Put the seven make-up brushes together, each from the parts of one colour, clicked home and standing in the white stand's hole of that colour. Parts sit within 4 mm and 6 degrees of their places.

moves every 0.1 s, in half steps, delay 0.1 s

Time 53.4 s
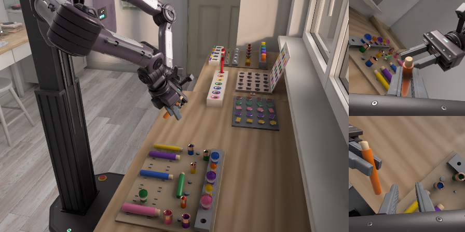C530 R502645494534590526563499422030e447545418 L500642512505497400430429498014e487583628

R549520415482492518500 L496514499519490475500
R551518417484492518500 L496516499521490475500
R551518415484494518500 L496516499523492474500
R551518415484494518500 L496516499523494474500e503494503
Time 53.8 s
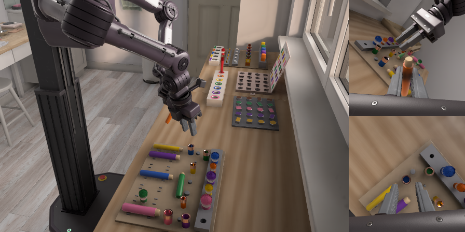C530 R514649475520597516567498426030e453542422 L500646512514510402418445483014e489580629

R549520417484494518500 L498514500523494474500e499498504
R546520422483494516500 L496516501523494474500
R541522434487494515500 L496516501523494476500
R528522451490496510500 L496516501523496476500
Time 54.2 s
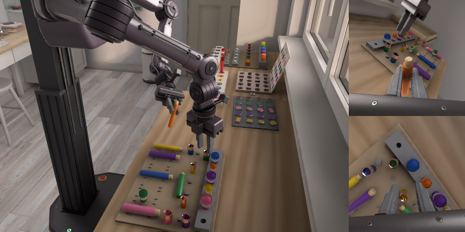C530 R526654457506600505571499430030e464542431 L499650512522524406411467470014e489579630

R517516474493498506500 L496514499525498476500
R504510489e512522516 L496514499524498478500
R499504496e501514506 L496516499522498481500
L496518501517500484500e497510495
